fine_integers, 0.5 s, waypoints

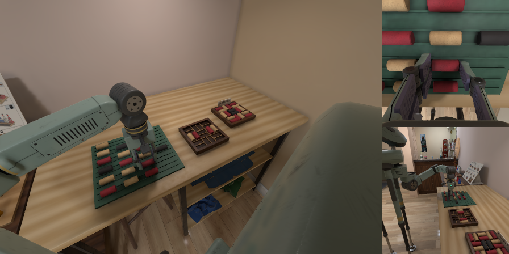R 564 -173 41, 0 0 -100, -26 -97 0, 43. Base. Camera 217 -59 473, 55 -53 -65, -70 -72 0
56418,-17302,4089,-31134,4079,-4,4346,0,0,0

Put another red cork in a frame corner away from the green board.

56418,-17434,5428,-31137,4074,-1,3859,0,28,0
